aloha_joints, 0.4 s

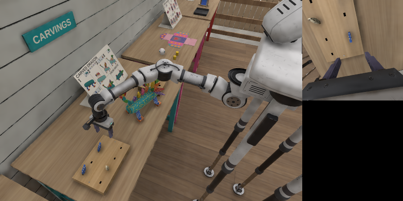R joints -5 98 -104 65 -75 78 -29, 760 393 127, 0 6 -100, 99 12 0, 74. Torso joints 672. Base. Camera 283 732 933, 34 -60 -72, -86 -51 2
[-0.082, 1.716, -1.811, 1.134, -1.310, 1.368, -0.510, 0.67, 0.672, 0.000, 0.000, 0.000]

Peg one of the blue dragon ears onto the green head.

[-0.272, 1.622, -1.847, 0.886, -1.338, 1.366, -0.579, 0.67, 0.673, 0.000, 0.000, 0.000]
